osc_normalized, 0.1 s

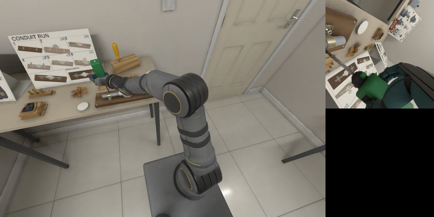R 601 304 166, 98 11 -17, -11 99 1, 36, tips 11 14 104, 20 63 105, 5 63 104. Base. Head -16 53. Camera 11 139 577, 58 -16 -80, -27 -96 0

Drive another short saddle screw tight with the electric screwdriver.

[0.002, -0.003, 0.001, -0.012, 0.002, 0.020, 0.46, 0.000, 0.000, 0.000, 0.000, 0.000, 0.000, 0.000, 0.000, 0.000, 0.000, 0.000, 0.000, 0.000, 0.000]
